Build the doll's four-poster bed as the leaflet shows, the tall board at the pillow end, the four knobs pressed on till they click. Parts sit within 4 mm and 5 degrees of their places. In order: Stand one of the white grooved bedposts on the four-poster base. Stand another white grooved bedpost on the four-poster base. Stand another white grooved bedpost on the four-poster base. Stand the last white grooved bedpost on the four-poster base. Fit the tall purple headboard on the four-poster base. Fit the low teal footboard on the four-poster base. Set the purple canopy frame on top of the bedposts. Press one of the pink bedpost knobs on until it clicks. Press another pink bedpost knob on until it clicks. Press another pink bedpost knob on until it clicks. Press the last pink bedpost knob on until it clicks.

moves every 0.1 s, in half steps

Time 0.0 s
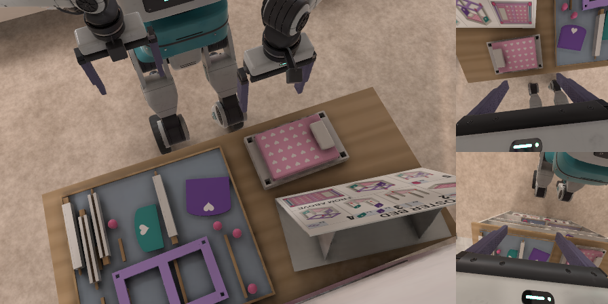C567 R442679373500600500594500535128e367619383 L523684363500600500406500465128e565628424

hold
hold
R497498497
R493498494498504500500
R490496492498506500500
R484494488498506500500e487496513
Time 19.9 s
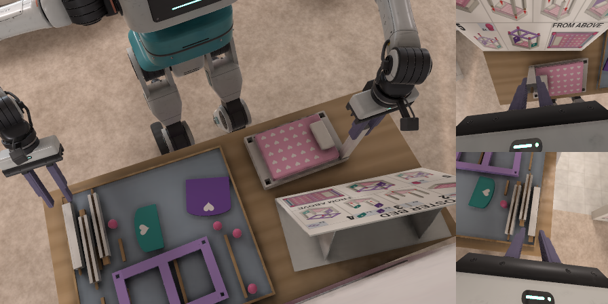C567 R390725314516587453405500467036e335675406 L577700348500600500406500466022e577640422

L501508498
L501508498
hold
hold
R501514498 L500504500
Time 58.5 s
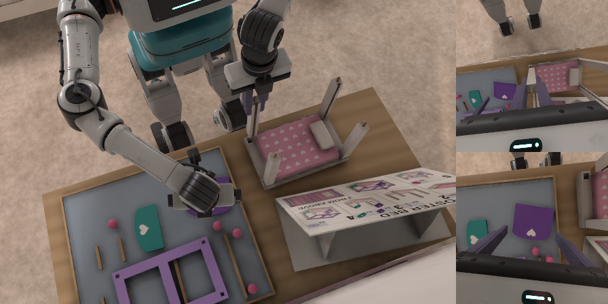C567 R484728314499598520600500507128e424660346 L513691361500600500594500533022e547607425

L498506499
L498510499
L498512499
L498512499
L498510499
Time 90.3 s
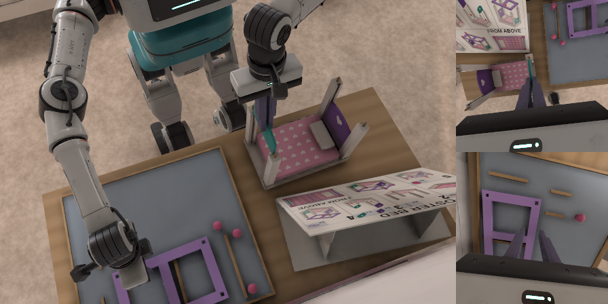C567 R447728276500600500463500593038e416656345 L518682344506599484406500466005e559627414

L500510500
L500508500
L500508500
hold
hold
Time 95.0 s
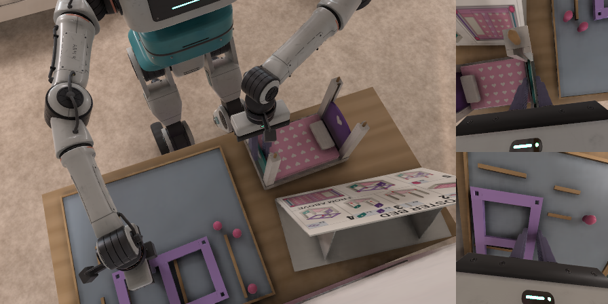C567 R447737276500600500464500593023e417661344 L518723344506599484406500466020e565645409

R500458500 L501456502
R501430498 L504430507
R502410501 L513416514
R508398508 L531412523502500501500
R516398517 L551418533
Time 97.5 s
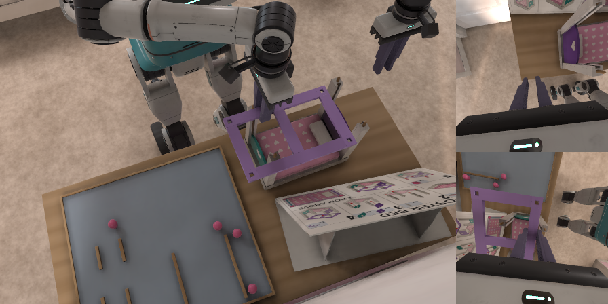C567 R519680353500600500466500594023e446621368 L598699394504599490406500466020e597651473

R567502571
R558510560
R533520536
R513526514
R502518501
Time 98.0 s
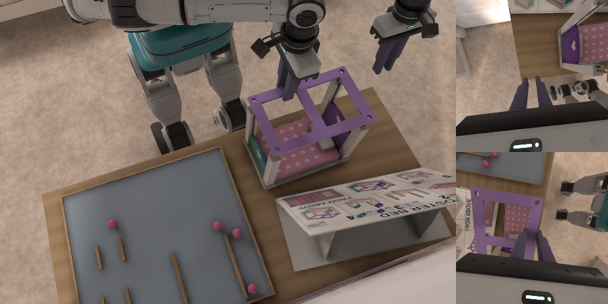C567 R531683367500600500466500594023e457623375 L598699394503599490406500466020e597651473

hold
hold
hold
R500502500
R500506500
R500510500500502500500
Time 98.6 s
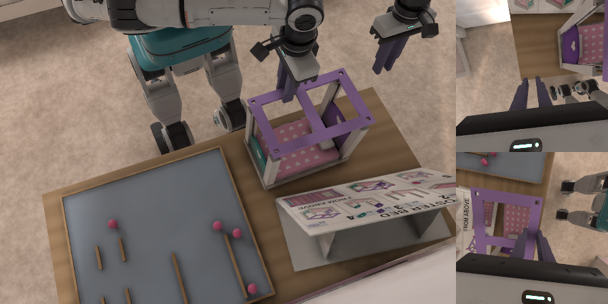C567 R531685367500600500466500594023e456623374 L598699394503599490406500466020e597651473

R500512500
R498512499
R499510498
R501510498
R502510501
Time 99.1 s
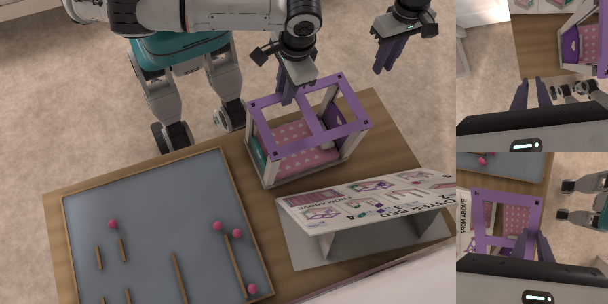C567 R531688366500600500467500594023e456624373 L598699394503599490406500466020e597651473

R500510500
R500510500
R500510500
R500508500
R500508500
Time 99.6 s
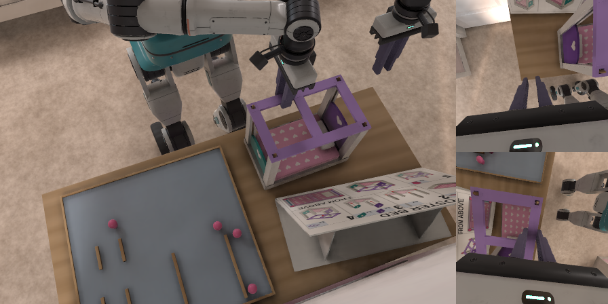C567 R531691367500600500467500594023e456625373 L598699394503599490406500466020e597651473

hold
hold
R500500500
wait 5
R500500500500500500515
hold
hold
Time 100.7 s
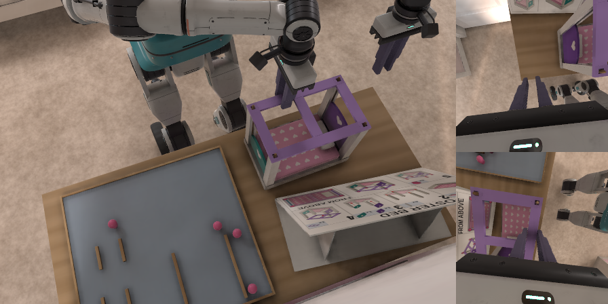C567 R531691366500600500467500594025e456625372 L598699394503599490406500466020e597651473

hold
R500490500
R500472500
R499454498498498499500
R494442492496496501500
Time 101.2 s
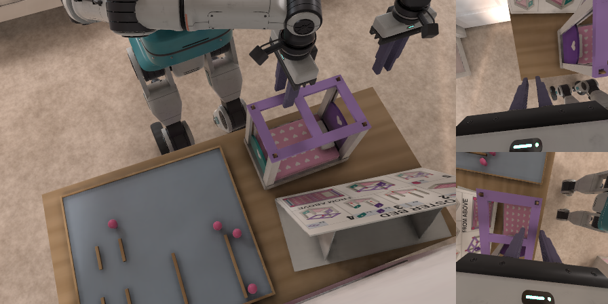C567 R531685366500600499466501594038e456623374 L598699394503599490406500466020e597651473

R482446474491486502500
R467462449483470501500
R454484427477458502500
R447500416472452504500
R443516415471452508500
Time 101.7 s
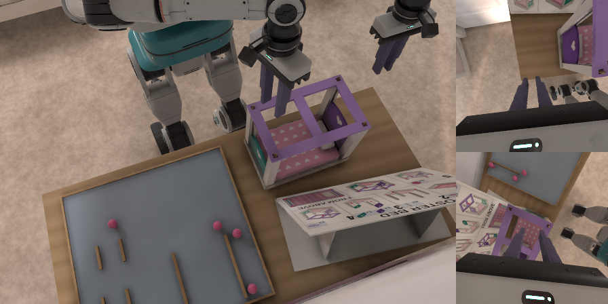C567 R521677351501598482439515578038e446617371 L598699394503599490406500466020e597651473

R445528414472452511500
R447542416473454513500
R449554421473458515500
R454564429473460515500
R456570434475462514500
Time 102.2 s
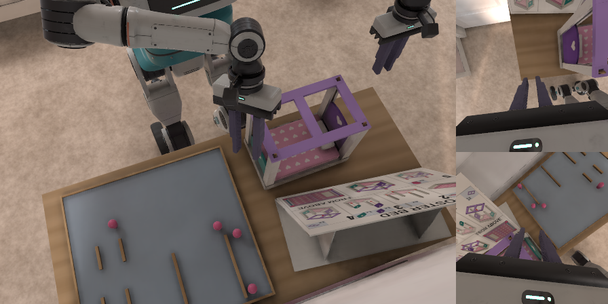C567 R507690329503590457411522540038e431619362 L598699394503599490406500466020e597651473

R458574436477466514500
R461576439479470515500
R462578444479472517500
R462580444479472517500
R465578447481474517500e489542474
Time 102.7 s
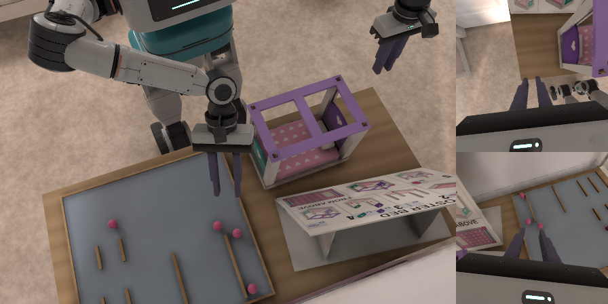C567 R496712312506580440401512507038e424626356 L598699394503599490406500466020e597651473

R468572451482478518500e485558467
R473560461485482515500e480564467
R483540472489486509500e480554476
R490522485493492504500e485534485
Re493514494
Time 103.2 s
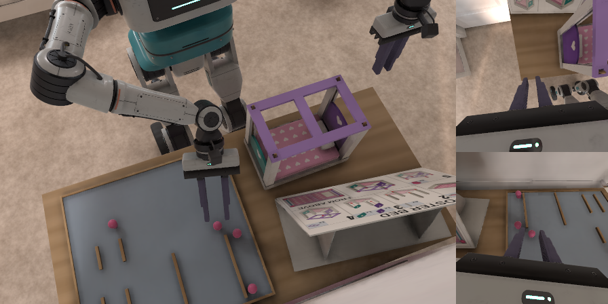C567 R490725302506574433400501491038e420640349 L598699394503599490406500466020e597651473

hold
hold
hold
R502512494
R503526490
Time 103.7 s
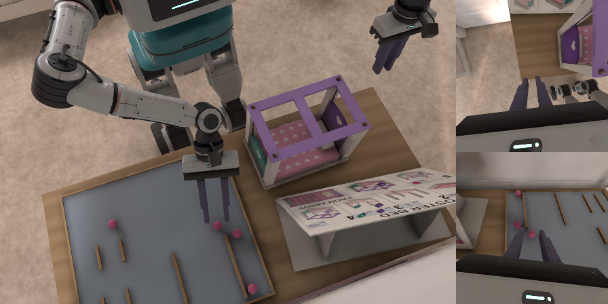C567 R490728301507573432400501491038e420641348 L598699394503599490406500466020e597651473

R501534488
R499534487
R501526490
R502518494e501518496
R501508496e497512497
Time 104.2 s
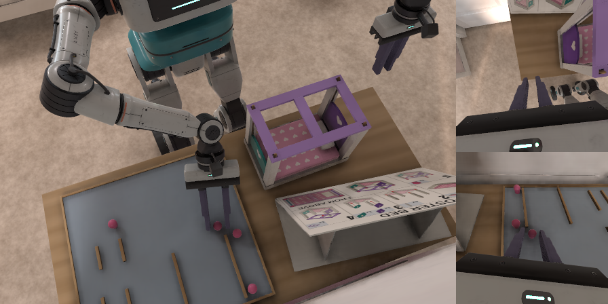C567 R490735299507573432400501491038e421647347 L598699394503599490406500466020e597651473

Re501506498
hold
R500500500500500500462
hold
hold
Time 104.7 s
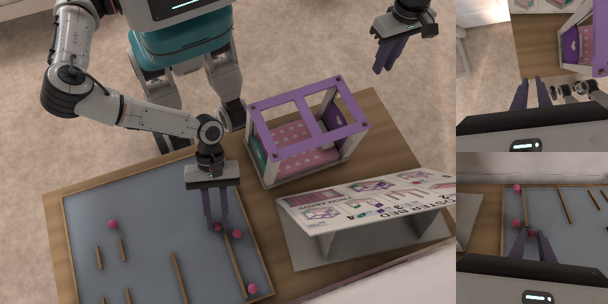C567 R490735299507573432400500491022e421647347 L598699394503599490406500466020e597651473

hold
hold
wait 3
R500480500
R502456501
R505428504502498501500
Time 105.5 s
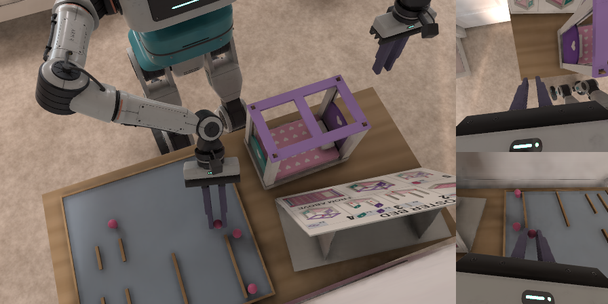C567 R490728299507573432400501490022e420645347 L598699394503599490406500466020e597651473

R514410508502496501500
R532406517504488501500
R551412527505480504500e507452521
R566418533505476504500
R574422540505472504500
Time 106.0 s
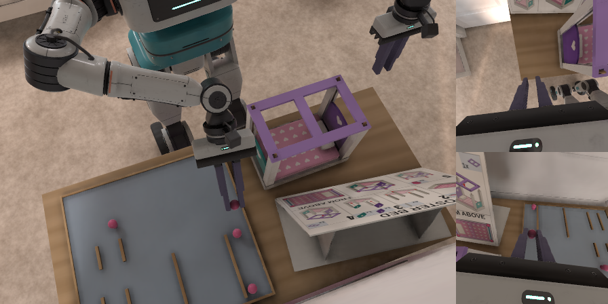C567 R503704306516576437403499474022e419633352 L598699394503599490406500466020e597651473

R576426540506470502500
R576428540504470501500
R580430541504468501500
R583434544504466499500
R586438547502466499500
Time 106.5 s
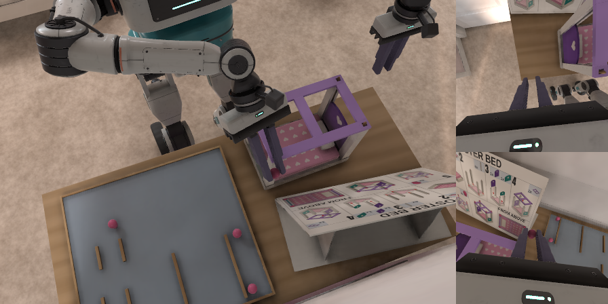C567 R525684318533579448416500446022e427628356 L598699394504599490406500466020e597651473

R588446548501464498500e541490516
R594456551501462498500
R597464552499462496500
R599478555499460496500
R601486555499458496500
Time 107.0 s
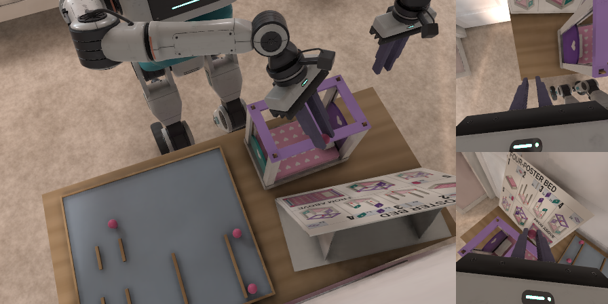C567 R552674333550579464441501419022e441629360 L598699394504599490406500466020e597651473

R603494556496458493500
R603500556494460490500
R595506554494464490500
R583512546494468492500
R551522527495480495500
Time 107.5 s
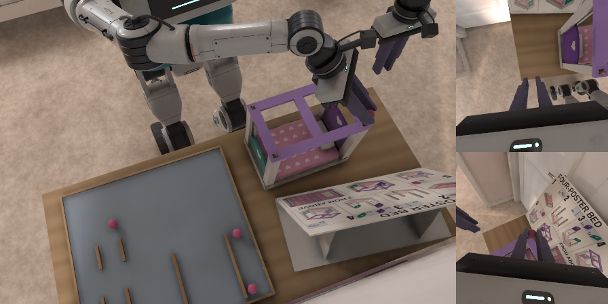C567 R577676347565574481471500404022e458638366 L598699394504599490406500466020e597651473

R518528509499492496500
R502520501
hold
R499500502
hold
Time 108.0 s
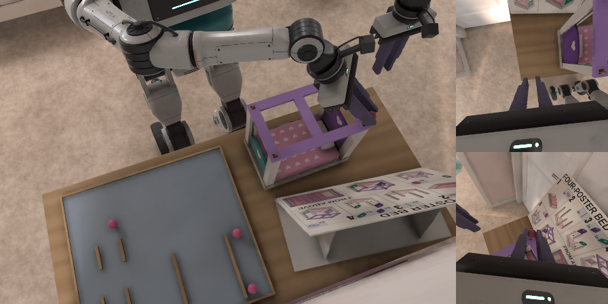C567 R578679348566573482473500404022e459641366 L598699394503599490406500466020e597651473

hold
R498504499
R498510501
R498512501
R498512501500498500500
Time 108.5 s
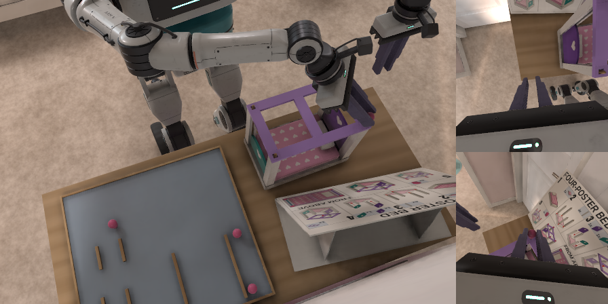C567 R577681348566573482473500404022e458641365 L598699394503599490406500466020e597651473

R498512501
R500512500
R500510500
R500510500
R500510500
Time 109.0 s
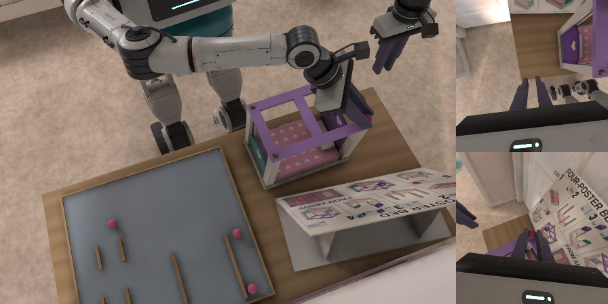C567 R577684348566573482474500404022e458642364 L598699394503599490406500466020e597651473

R500512500
R500512500
R499516502
R499520502
R500524500
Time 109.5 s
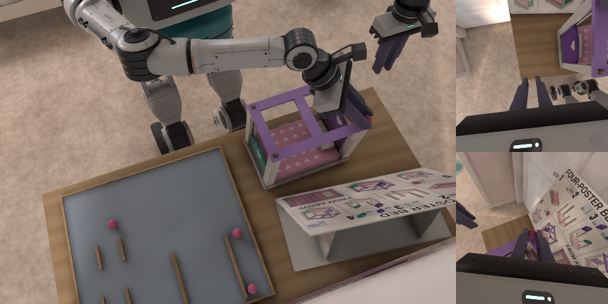C567 R577685348568571482474500404022e457643363 L598699394504599490406500466020e597651473

R500526500
R498526501
R498524501
hold
hold
R499512502501500502500
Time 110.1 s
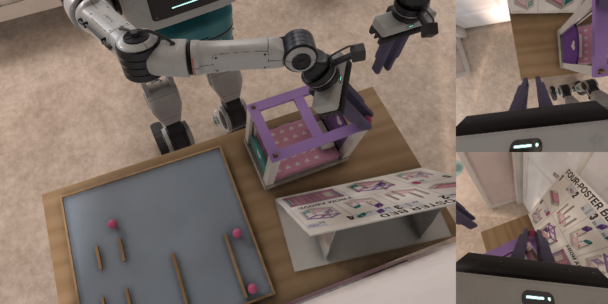C567 R577685348568571482474500404022e457643363 L598699394504599490406500466020e597651473

R500502500500500500515
R500500500
hold
hold
R500496500
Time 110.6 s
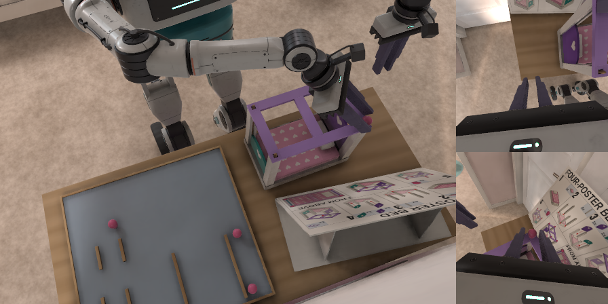C567 R577685348568571481474500404037e456643363 L598699394503599490406500466020e597651473

R493482502
R483466501500500500503
R464458488500498500500
R445464474500494500500
R428478455499490502500
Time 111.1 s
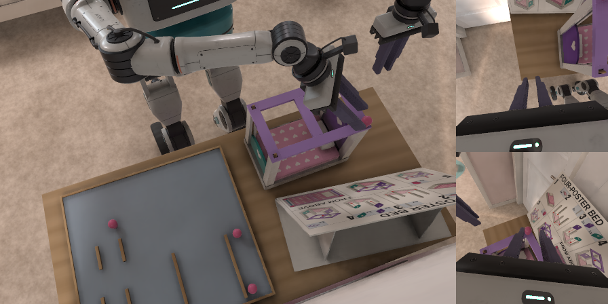C567 R569677346568571483476500403040e449639359 L598699394503599490406500466020e597651473

R418490444501488502500
R415500439501488502500
R415504439501488502500
R415512439501488502500
R419522442499488502500e431524479
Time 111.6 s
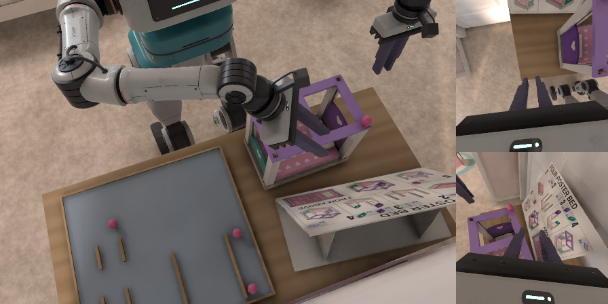C567 R546677329569572491487500401040e428644349 L598699394503599490406500466020e597651473

R421536442499490502500
R423544443501490502500
R426552446501490502500
R429558449499490502500
R433566452499490502500
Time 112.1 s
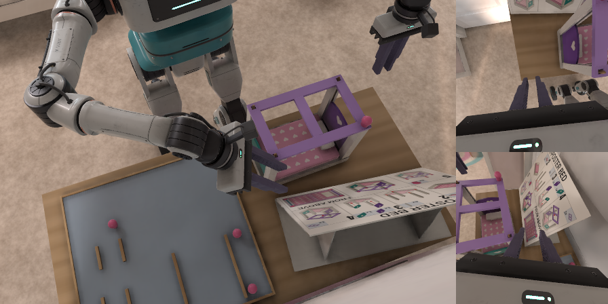C567 R525689313569573497497499400040e411654345 L598699394503599490406500466020e597651473

R436570453502490501500
R438572454500492500500
R438572454500492500500
R438572455499492502500
R440572456499492502500
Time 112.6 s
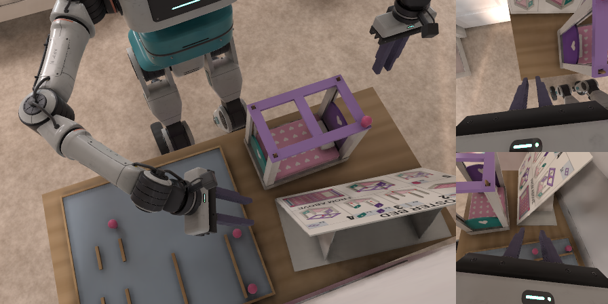C567 R508709301568573503505500400040e403667344 L598699394503599490406500466020e597651473

R452572464500494500500
R467568476500496500500
R483554487
R495538496
R500520500
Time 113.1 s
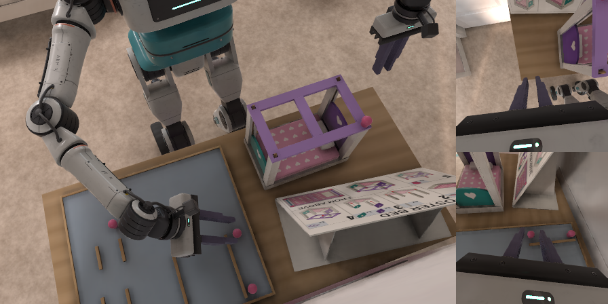C567 R500725295568573506509500400040e402675345 L598699394503599490406500466020e597651473

hold
hold
hold
R506512500
R510526501
R512534501
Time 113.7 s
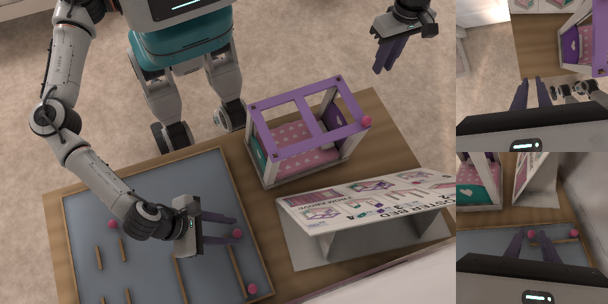C567 R501729295568573506509500400040e403677345 L598699394503599490406500466020e597651473

R512534501500498500500
R510526501
R506516500
R504508501
hold
